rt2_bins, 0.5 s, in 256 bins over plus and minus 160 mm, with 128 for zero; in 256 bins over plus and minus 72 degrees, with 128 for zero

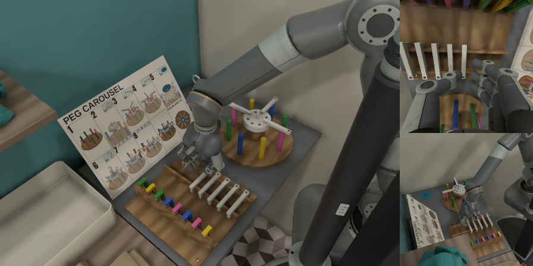R 207 462 82, 5 9 -99, 44 89 10, 18, tips 0 -22 176, 30 19 178, 0 19 178, -30 20 178. Base. Camera -388 292 847, 68 20 -71, 24 -97 -4

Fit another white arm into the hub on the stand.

0 128 128 117 128 128 127 226 128 128 128 128 128 128 128 128 128 128 128 128 128 128 128
